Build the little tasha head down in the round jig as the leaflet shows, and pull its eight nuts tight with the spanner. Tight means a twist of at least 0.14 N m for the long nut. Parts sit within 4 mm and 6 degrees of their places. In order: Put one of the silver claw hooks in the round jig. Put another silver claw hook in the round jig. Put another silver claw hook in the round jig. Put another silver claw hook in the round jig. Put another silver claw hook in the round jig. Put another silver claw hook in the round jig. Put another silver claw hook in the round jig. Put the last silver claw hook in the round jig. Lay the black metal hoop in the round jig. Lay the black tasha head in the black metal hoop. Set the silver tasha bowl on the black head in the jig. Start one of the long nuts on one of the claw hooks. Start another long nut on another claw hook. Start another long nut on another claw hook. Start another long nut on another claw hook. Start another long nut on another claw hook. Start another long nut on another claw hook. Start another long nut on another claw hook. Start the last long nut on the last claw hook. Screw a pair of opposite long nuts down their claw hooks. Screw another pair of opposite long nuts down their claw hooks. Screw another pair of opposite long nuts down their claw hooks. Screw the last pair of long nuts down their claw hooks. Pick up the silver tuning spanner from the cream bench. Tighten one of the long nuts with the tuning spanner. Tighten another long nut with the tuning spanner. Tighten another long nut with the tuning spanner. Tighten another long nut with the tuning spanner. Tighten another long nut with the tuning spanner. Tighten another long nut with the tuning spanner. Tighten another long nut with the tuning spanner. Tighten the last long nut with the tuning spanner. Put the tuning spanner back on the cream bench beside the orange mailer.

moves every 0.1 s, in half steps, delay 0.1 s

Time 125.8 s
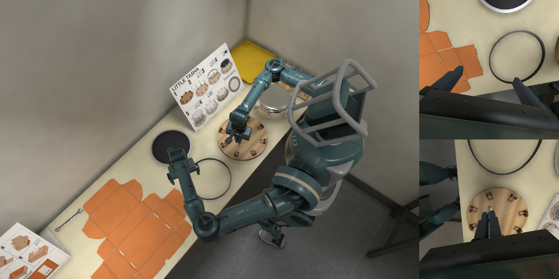C561 R511807410500600502406500535005e554751473 L450805367500600500592500538110e479743298

R497558498
R502540501
R502522501
hold
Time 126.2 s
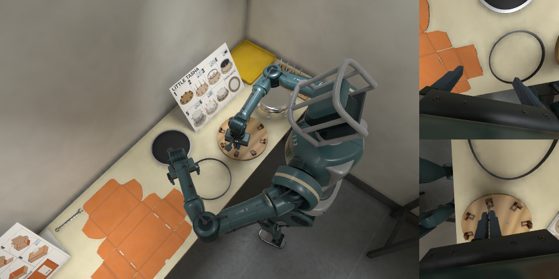C561 R510818409500600502405500532005e553757470 L451805368500600500592500538110e479743298

R499500502
hold
R500502500
R498512496497500501500
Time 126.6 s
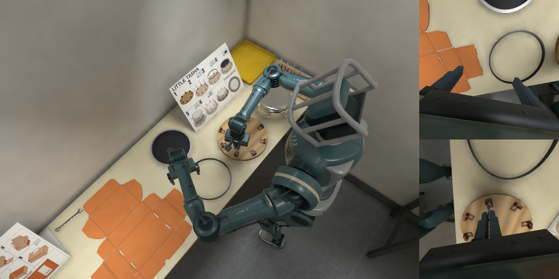C561 R510819410500600502405499532005e554758470 L450805367500600500592500538110e479743298

R496524492494500501500
R496530495e501512496
R498528499e503508499
R500516500e501506498
